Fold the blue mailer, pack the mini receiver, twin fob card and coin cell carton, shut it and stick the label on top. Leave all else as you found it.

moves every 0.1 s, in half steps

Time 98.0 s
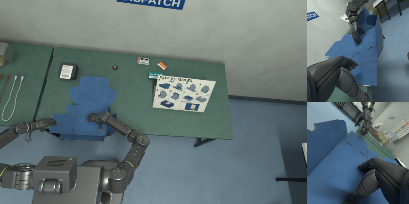C568 R433856343499600500404499527081t513489603i517586605m504589605r489591602l476588585e517807297 L358849329508600505417509445081t513510603i517411604m504410605r489409602l477412586e308769258

hold
Rm500500501
Ri501504498
Rt500501500i501505498
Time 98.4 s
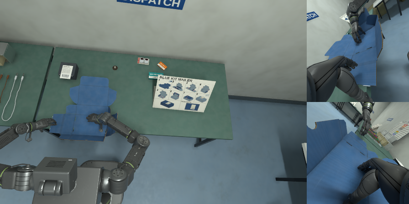C568 R433856343498600501404497527081t513489603i517586605m503589604r489591602l476588585e518807296 L358849328507600505417509445081t513510603i517411604m504410605r489409602l477412586e308770258

hold
Ri500506498m500501503
Rt500502501i500506498
L502500502
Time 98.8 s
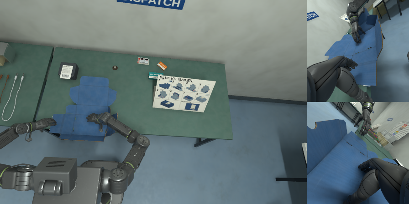C568 R433856343497600502404497527081t513488603i518590604m504590604r489591602l476588585e518807296 L358849328507600504417509445081t513510603i517411604m504410605r489409602l477412586e308770258

Rt500502501i500501500
Rt500502501i500498501
hold
Ri500498501
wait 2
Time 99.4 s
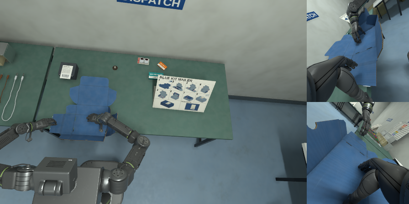C568 R433856343497600502404497527081t513489603i518589604m504590605r489591602l476588585e518807296 L358849328507600504417509445081t513510603i517411604m504410605r489409602l477412586e308770258

Rt499503501
hold
Rm499501502 Lt514496501i501494498m500498500
Lt538469498i502486493m500487497r500494498l499499499
Lt550443484i504475484m500477493r499487494l497497498
L500502502t534424467i504477483m500471487r497480489l493491493
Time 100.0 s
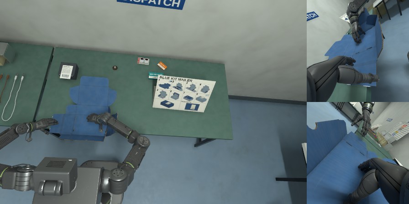C568 R433856343497600502404497527081t512489603i518589604m503590605r489591602l476588585e518807296 L358849328507600505417509445069t559474597i520392594m504393601r489401599l475412585e308770258

Lt500429461i503486488m500478487r497480487l491486487
Lt484454473i501494494m500487490r498485489l493488489
Rt500502501 Lt483478487i500497496m500492493r499489490
Lt491492495i500496496m500495495r499493493
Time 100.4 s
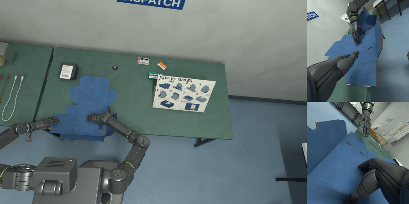C568 R433856343497600502404497527081t513489603i518589604m503590605r489591602l476588585e518807296 L358849328507600504417509445025t551415564i522382584m503373588r486381585l468400575e308770258

Lt494496498m500497497l499498497
Ll499500499
Lt498499500i500499499e500508492
Li500499498e502520486
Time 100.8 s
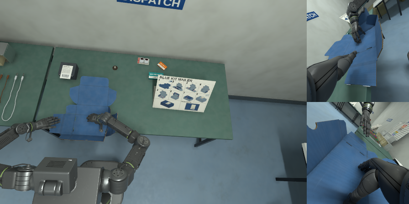C568 R433856343497600502404497527081t513489603i518589604m503590605r489591602l476588585e518807296 L358849328507600504417509445025t547413562i522379582m503371586r485378582l467401576e308770258

Ll499496495e504530482
Le505536478
Li500499499e507544472
Le513558470
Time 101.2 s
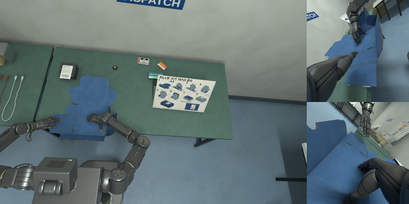C568 R433856343497600502404497527081t513490603i518589604m503590605r489591602l476588585e518807296 L359849329508600504417509445024t547413563i522380583m503371586r485378582l467399574e308776255

Rm500502501 L500500502500500500500e519572461
Li501499498e527584457
L498502500e527572467
L496502500e517544478
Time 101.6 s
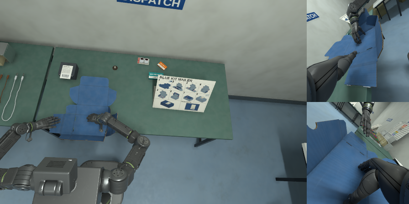C568 R433856343497600502404497527081t513489603i518589604m503590605r489591602l476588585e518807296 L359849328508600505417509445024t547413563i523380583m503371586r485378582l467399574e312788249

Li500499499
Li500498498
Li500499498
Li500498498
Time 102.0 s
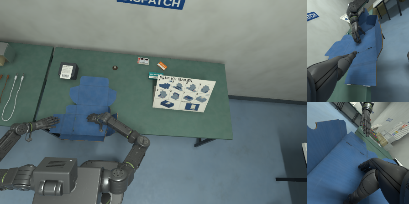C568 R433856343497600502404497527081t513489603i518589604m503590605r489591602l476588585e518807296 L358849328508600505417509445025t547413563i523379581m503371586r485378582l467399574e313790248

Li500500499
L497508478502496498500i500501500
L490522440506492494500i500501501
Rm499501501 L485532404508488492500
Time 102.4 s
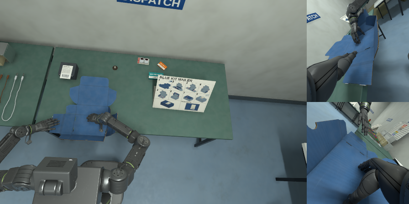C568 R433856343497600502404497527081t513489603i518589604m504590605r489591602l476588585e518807296 L358850323509599507419512443025t547413563i523380581m503371586r485378582l467398574e312789244

L483538384508486490500
L485538378508484490500
L491538376508484490500l501500500e566522346
L505538376508484490500e596536341
